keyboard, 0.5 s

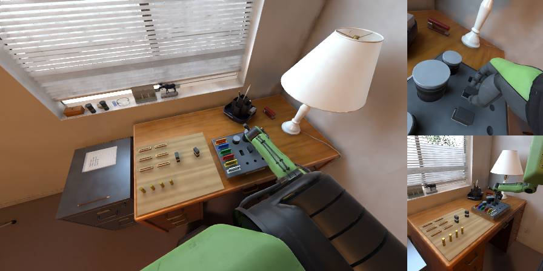R 333 732 496, -2 99 13, 96 -1 29, 22, tips 14 28 124, 23 65 125, 6 65 126, -11 43 56. Base. Head -28 52. Camera 812, 0 79 62, 100 0 0

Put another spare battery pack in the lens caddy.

> a68 r37 s5 k2 q15 z27 thumb 1 -11 0 index 0 11 0 middle 0 13 0 ring 0 -2 8
